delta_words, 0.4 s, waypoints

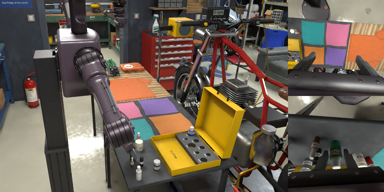R -40 853 1097, 37 91 19, -47 0 89, 41. L -149 342 1643, 0 100 0, -30 0 95, 110. Base. Camera 897, 1 42 91, 100 -2 0

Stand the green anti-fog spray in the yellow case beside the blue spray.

R right 1 up 1 close 8 L right 0 tipaway 0 B500500500
